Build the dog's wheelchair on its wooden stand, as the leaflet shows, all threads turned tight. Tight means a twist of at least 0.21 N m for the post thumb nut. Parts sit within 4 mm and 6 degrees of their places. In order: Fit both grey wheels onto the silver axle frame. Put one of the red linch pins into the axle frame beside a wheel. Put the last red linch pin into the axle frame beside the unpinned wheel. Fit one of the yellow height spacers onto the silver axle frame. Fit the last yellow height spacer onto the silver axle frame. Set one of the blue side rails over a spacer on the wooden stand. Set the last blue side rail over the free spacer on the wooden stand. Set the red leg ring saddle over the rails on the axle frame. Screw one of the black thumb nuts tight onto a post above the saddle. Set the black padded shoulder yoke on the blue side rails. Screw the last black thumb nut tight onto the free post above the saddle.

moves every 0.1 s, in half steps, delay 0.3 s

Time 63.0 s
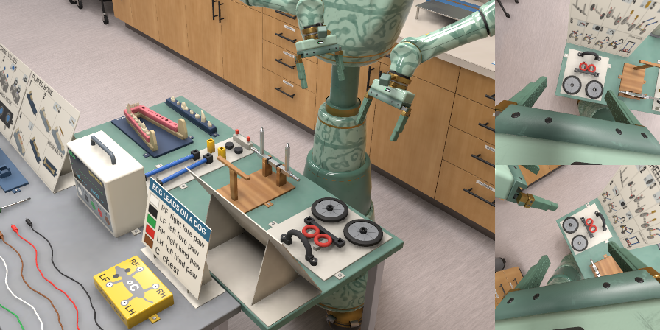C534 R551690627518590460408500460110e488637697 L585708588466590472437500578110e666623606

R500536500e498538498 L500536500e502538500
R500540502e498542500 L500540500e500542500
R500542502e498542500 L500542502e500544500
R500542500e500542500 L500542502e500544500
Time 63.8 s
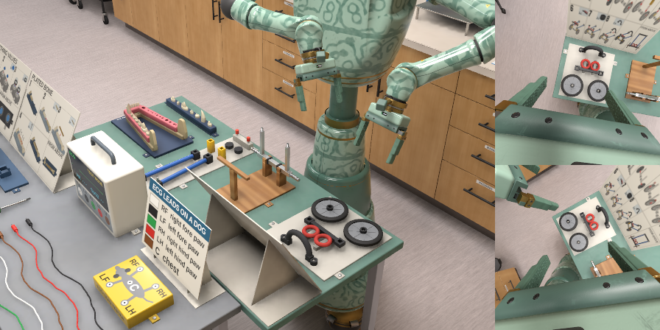C534 R551708627518590460408500461110e488655697 L584726588466590472437500578110e666642606

R500538500e498542498 L500540500e500540500
R500540500e498542498 L500542500e500542500
R502542500e498542498 L500540500e500540500
R502538502e498540498 L500538500e500538498
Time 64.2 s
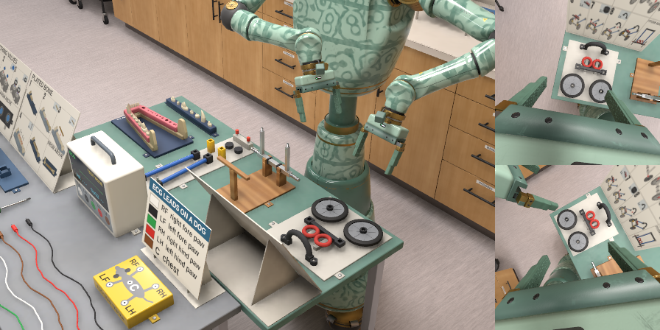C534 R551717627518590460408500460110e487664697 L584735588466590472437500578110e666651606

R500538502e496540497 L500540500e500538498
R500542500e496542497 L502542502e500542498
R500542500e497544495 L502540502e500542498
R500542500e496546497 L500542500e500542498
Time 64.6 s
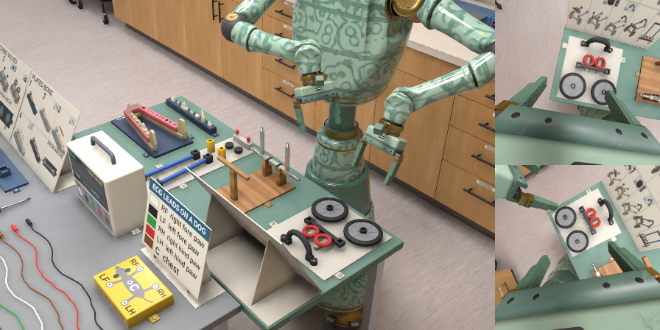C534 R551725627518590460408500460110e487673696 L584742588466590472438500578110e666659606

R500544500e496546497 L500544500e498544498
R500544502e497544495 L500544500e498542498
R500542502e497544495 L500542500e498542498
R500542500e497544495 L500540502e498540498
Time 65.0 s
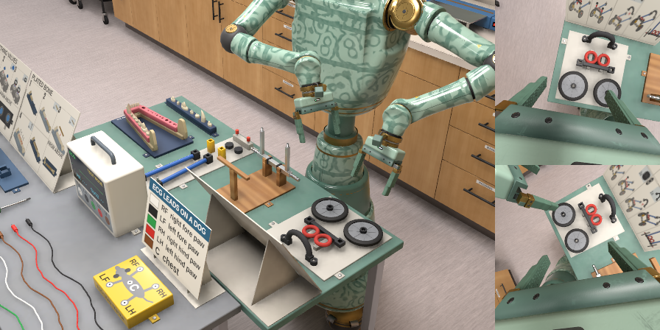C534 R551735627518590460408500460110e486683695 L585753588466590472437501578110e666668605

R500540500e497542495 L500540502e498540498
R502538500e497540495 L500538500e498538498
R500534502e495538495 L500536500e498534498
R500530502e493536493 L500530500e501530496
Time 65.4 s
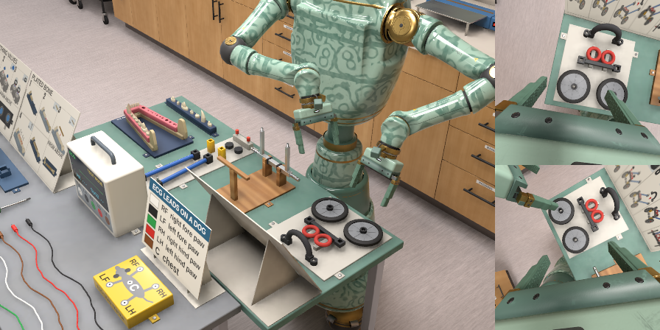C534 R551745627518590460408500461110e486693695 L584762588466590472438501578110e666677605

R500524500e493530493 L500524502e500526498
R502516500e497520493 L502516502e502516498
hold
hold
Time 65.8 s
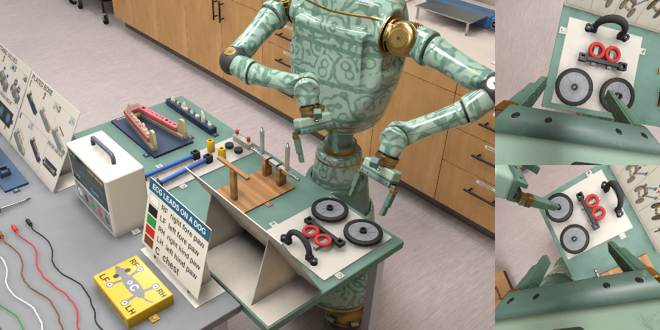C534 R551753627518590460408500460110e485701693 L584770588466590472438501578110e666685604

hold
hold
hold
hold
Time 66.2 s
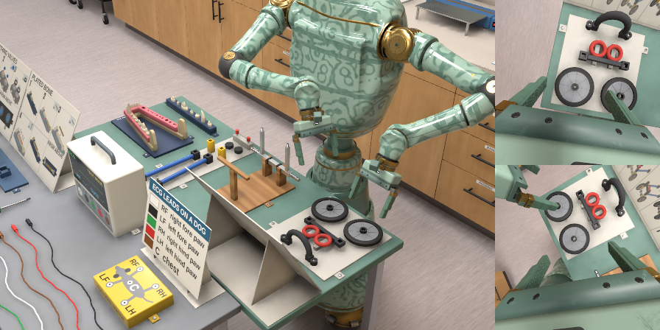C534 R551754627518590459408500461110e484703692 L585772588466590472438501578110e666687604

R505514497500498500460 L498520500500500502460
R510534489498498500460 L496542499497498504460
R520560479498496500460 L496564499497498506460
R527580472496494499465 L496572499497500506461
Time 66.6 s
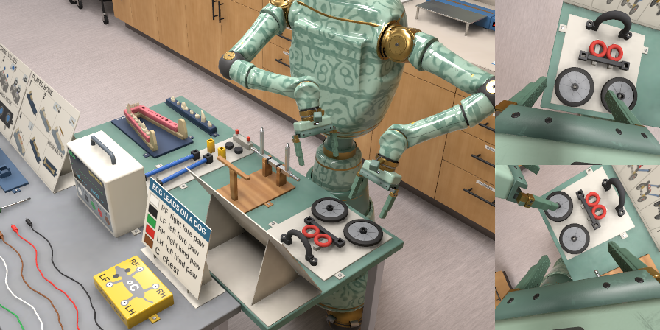C534 R551755627518590460408500460110e484703693 L585772588466590472438501578110e666687604

R531594469496492497500 L498558500497500504500
R531594471496492497500 L500536502
R526584476496494499500 L500518502
R519570481496496499500
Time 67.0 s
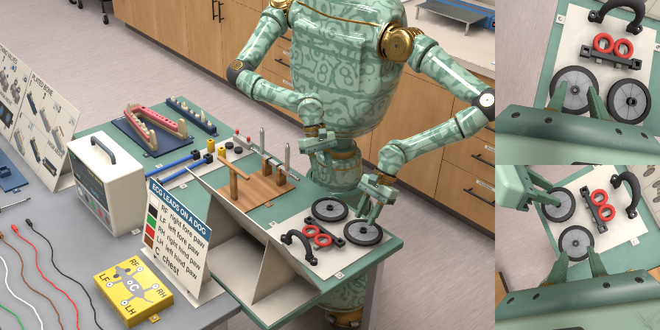C534 R556769622520589459410500457035e490711692 L584786588463588470437500578036e664696605

R512550488
R505530495498498500500
R500514500
hold
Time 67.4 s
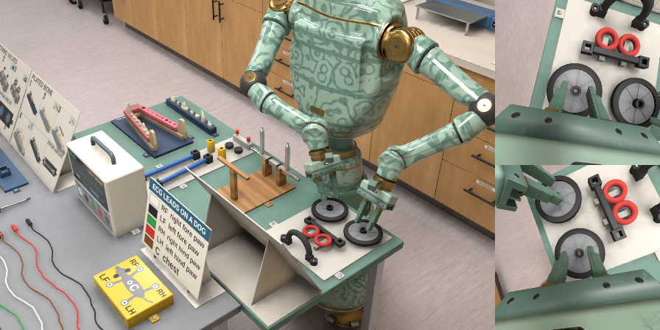C534 R561786616522588458412500453035e501720692 L583789588463588470437500578036e663700605

hold
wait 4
R500512500 L500512500
R500522500 L500524500
R500522500 L502524502
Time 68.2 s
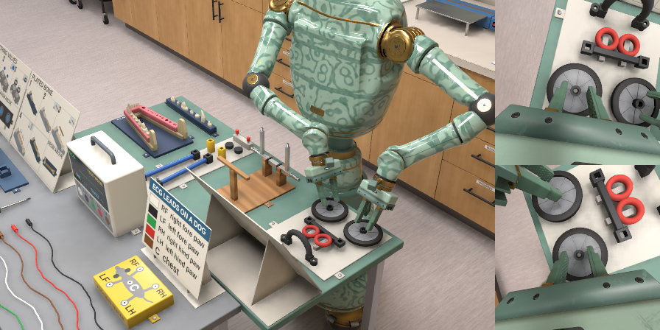C534 R561789616523588458412500453035e503722692 L583789588463588470437500578036e663700605

R500516500 L502516500
R500510500
hold
hold
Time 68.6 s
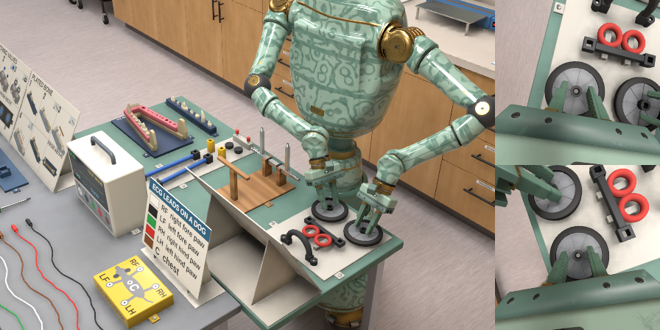C534 R561792616523588458412500453035e505723692 L583793588463588470437500578036e662702606

R500498500500500500464 L500500500500500500464
hold
L500500502
hold
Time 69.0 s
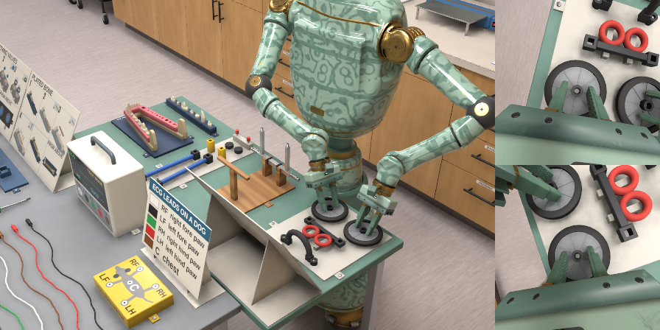C534 R561794616523588458412500453035e506724693 L584794588463588470437500578036e662703606

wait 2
R500470500
R495438503 L500500500
R481410515504506501500e448458494
R463394527506512503500e436446496 L500496500
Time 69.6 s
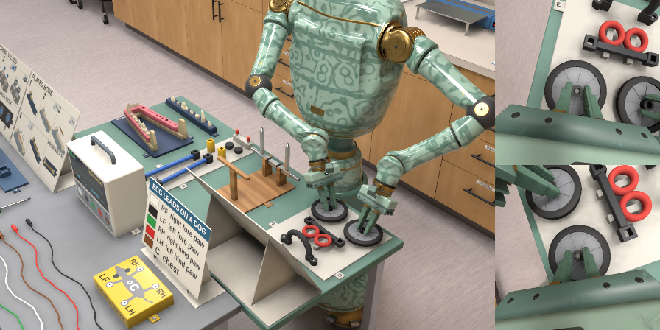C534 R561794616523588458412500453021e506724692 L584794588463588470437500578022e662703606

R452388537508514503500e431440503 L500474500
R444388544510516504500e432434507 L496448501502496498500
R440390547512518504500e436426508 L483434518512480488500
R438394547512522504500e440420509 L468432537524464474500
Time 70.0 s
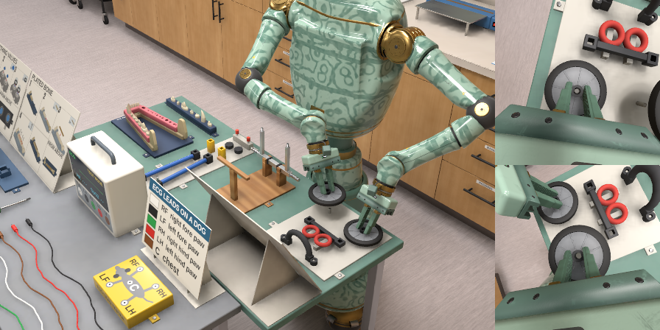C534 R558779618521588458410500455021e496716692 L584794588463588470437500578022e662703606

R432406556517532505500e446412510 L456444550536454467500
R428422570526544504500e451404513 L450456557544448466500
R426444581532558503500 L448462561549446469500
R425466589538570500500 L448462561553444474500
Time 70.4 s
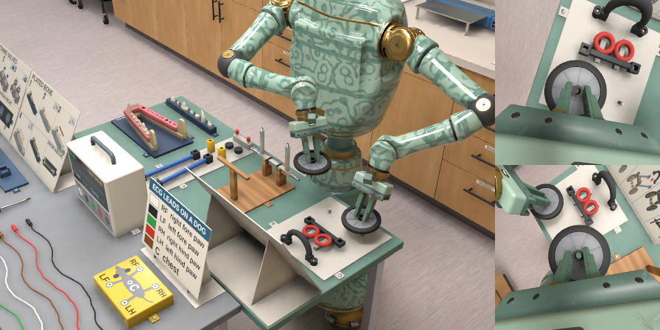C534 R545752628512592462405500469021e481701694 L580782591475593474426499568022e659701603

R426482594541574496500 L448470559554444480500
R426488594542576490500 L448478557555444486500
R429490592539576484500 L451490555558444493500
R431492590536576479500 L453502553559444499500
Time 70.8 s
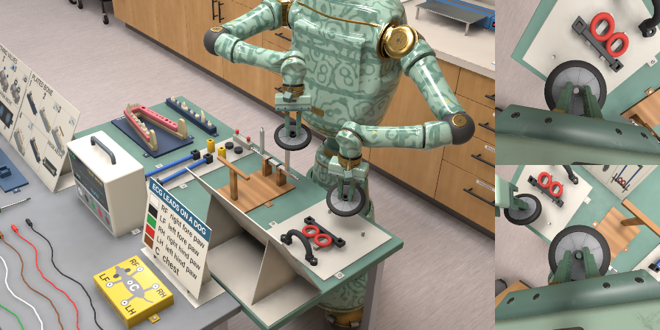C534 R529740645499598481400501510021e472682698 L570773603501600504406500533022e641711598

R438500583532574475500e450502597 L455516552556444505500
R443510578529574470500 L458526548555444511500
R450520571525576468500 L458532546554444519500
R455528566520576465500 L458536546551444522500
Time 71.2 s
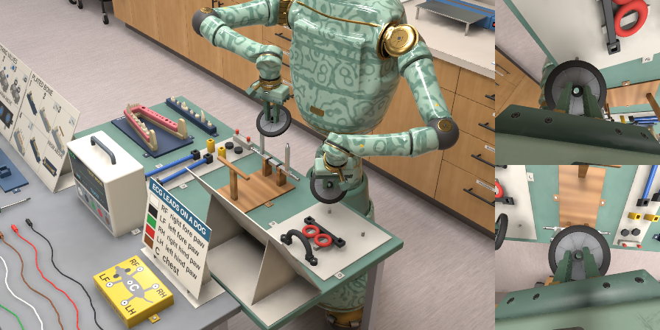C534 R516738662505600505417501555021e462672712 L560771614499591541400500497022e632714597

R460534560514574462500 L460540546541450523500
R463538557508574461500 L463538545529462519500
R465544553502574462500 L470528538516478513500
R470548550496574461500 L480518525507490505500
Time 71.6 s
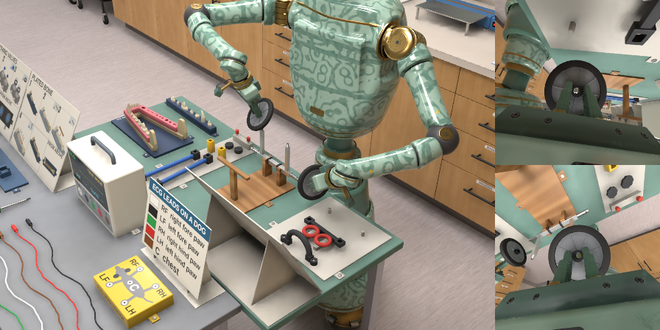C534 R503742679538592513466501594021e453678737 L549777625464563569412501453022e636723605

R472554546490574462500 L492510513502498502500
R475564541486572463500 L499504506
R481584531481568469500
R487604520480564475500
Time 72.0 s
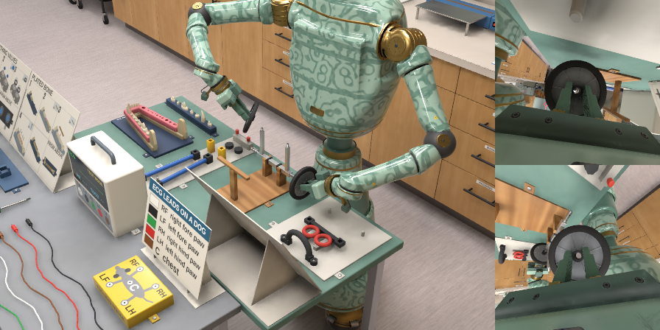C534 R495751691564576486521500598021e455687766 L543784632446549568422501437022e638732613

R497604504485550481500
R510592489488534488500e528574502
R519560481493518495500e527564498
R520530479496508499500e517540497
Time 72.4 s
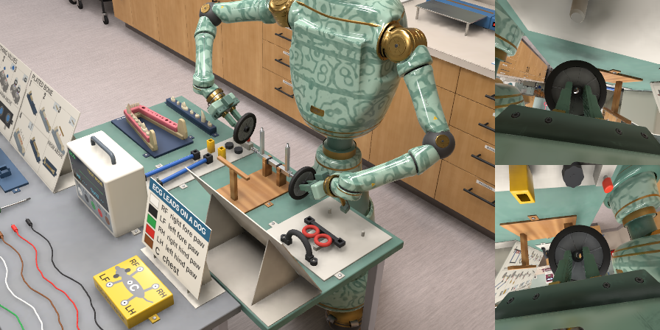C534 R491769697562555444567500574021e463694784 L542784633446549568422501437022e637732613

R513510484e507520495
R507502493
hold
hold
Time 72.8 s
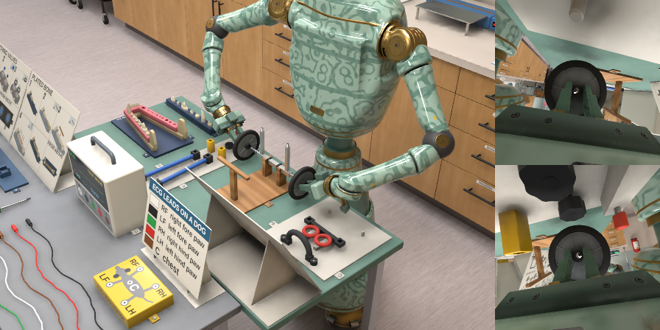C534 R493783694554548431579500562021e468707784 L542784633446549568422501438022e637732613

hold
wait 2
R502496500
R502494500 L502498502
R502496498 L501498504500502500500
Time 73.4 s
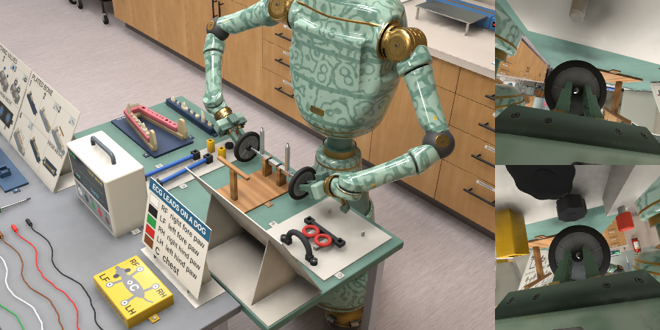C534 R493783694554548431579501562021e468708784 L542784633446549568422501437022e637732613

R505498497500500498500e506508503 L497498506
R507498493e506512501 L495498507
R507498491e504510499 L494498509
R507498491e504508499 L494498509
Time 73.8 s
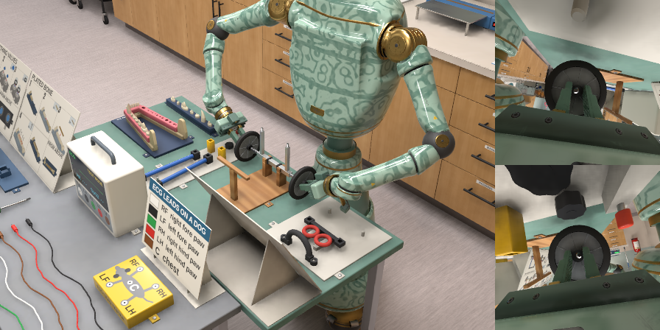C534 R494783693554548431579501562021e468707784 L543784633446549569422501438022e637732613

R507500493e504508499 L493498509
R507500491e504508499 L493498509
R507498491e504508499 L494500509
R507498491e504508499 L495500507
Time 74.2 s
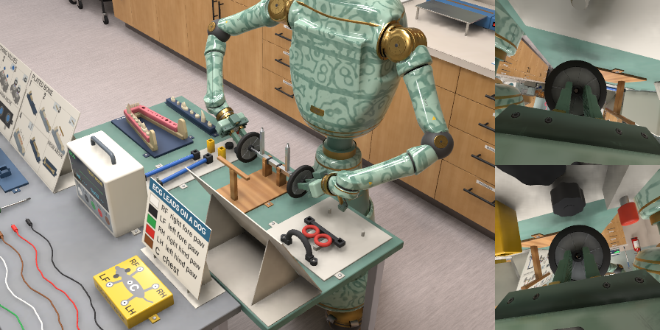C534 R495783692555548431579500562021e469710784 L541784635446549569421501438022e636732614

R507498491e502508498 L495498507
R507498491e502508498 L494498509
R507498493 L494500509
R507498493 L494500509
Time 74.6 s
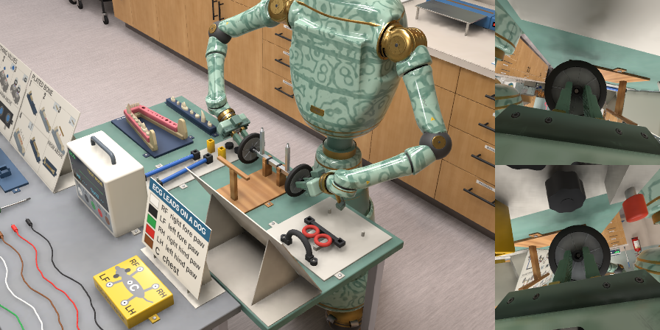C534 R497783690554548431579500562021e470711784 L540784637446549569421501438022e635733614

R507500491 L494498509
R507500491 L494498509
R507498491 L493498507
R507498491 L493498507
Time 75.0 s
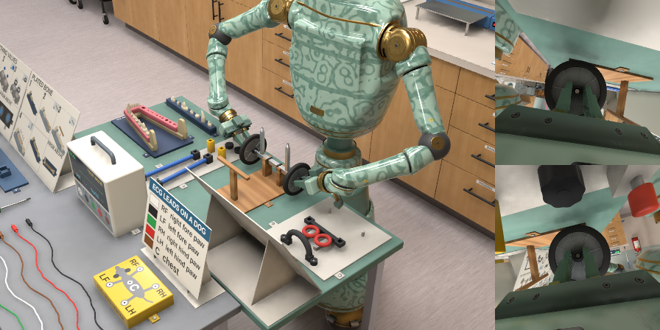C534 R498783688555548431578500562021e470713783 L538784639446549569421501438022e635734614

R507498493 L494500509
R507498493 L494500509
R507498491 L495498507
R505500493 L495498505
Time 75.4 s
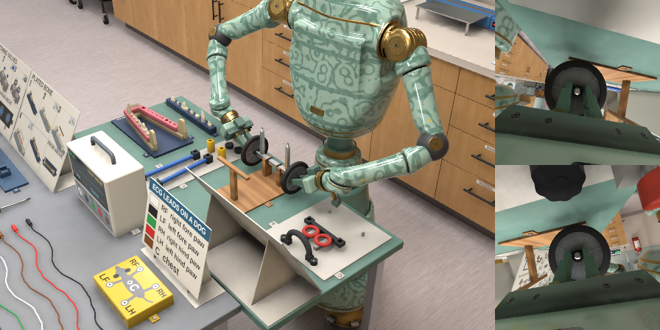C534 R500783686555548431579500562021e470714782 L537784641446549569421501438022e634734615

hold
hold
hold
R500498500500500500511 L500500500500500500511
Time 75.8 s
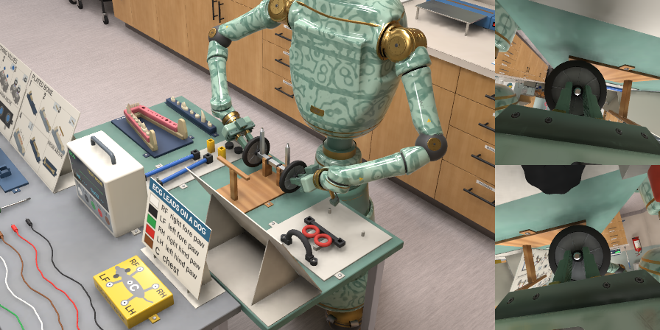C534 R501783684554548431579500562021e470714781 L536784642446549569421501438022e633735615

R498498502 L502498498
R487496516 L512496486
R477492533502496500494 L523492469498502500510
R473486542509474509500 L525480447489518492500e493474470
R477480545517448519500 L519466430480536487500
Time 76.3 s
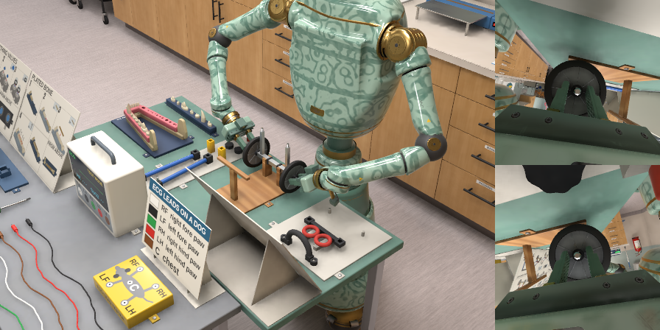C534 R501783684555548431579500562032e470714781 L536784642446549569421501438033e633735615

R482478538522434528500 L508462424470550483500
R489480531523428534500 L500462425462560484500
R496480528518424537500 L501474427457564487500
R496480526512424538500 L505490428455566493500
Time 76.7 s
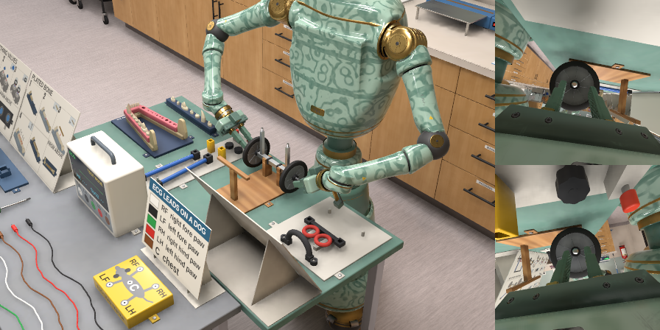C534 R496780692563555445565501576026e467708781 L540780632458556571414500449043e631730609

R496484526506424541500 L512510425454566497500
R498486526502424541500 L517522422453566503500
R500490524496424540500 L518528422454564509500
R500494524489424541500 L518530424455564513500
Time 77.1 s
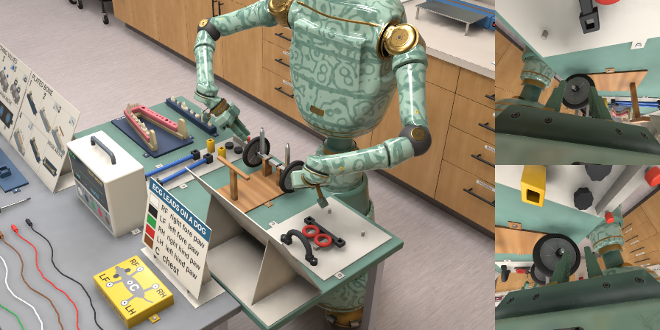C534 R494775699563577488517501598026e460703771 L541775616495578562400500492043e613719599

R502500525484424538500 L518530424459566518500
R502504525481424533500 L518530424460564522500
R502510525475426530500 L517530432466558523500
R504512527471426528500 L515528444474548522500
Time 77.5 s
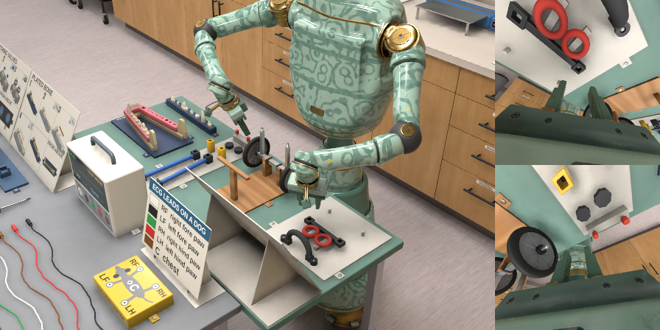C534 R494774703539591512469501595026e458701763 L544779602511593535405499533043e607717598

R506516527468426521500 L510526465483532516500
R504518525465428517500 L505524483491516509500
R502522525462430512500
R502522525465434507500 L500504500
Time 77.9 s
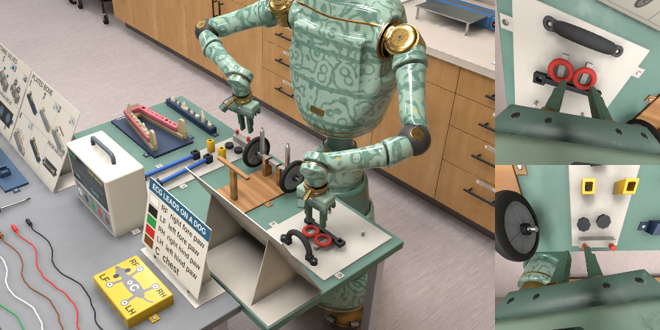C534 R494775709508599509422501563026e459702768 L548786587506600506429500570043e615720599

R503522517475452504500
R503522509486474502500
R499514504494490501500
R498504502498498500500
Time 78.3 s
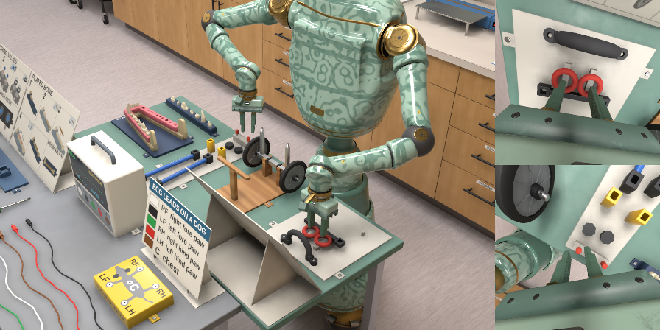C534 R495780715499598481400501509026e465699784 L549790583500600500437500578043e617721600

hold
hold
hold
hold
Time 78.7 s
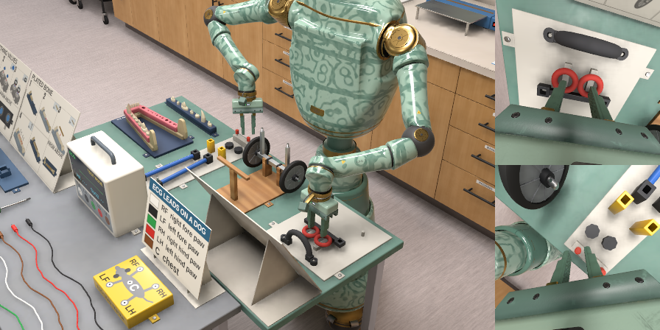C534 R495783716501597475400500496026e466698788 L549790583500600500437501578043e617721600

hold
R499490496
R494484489
R485482477
R481484467
R481492467
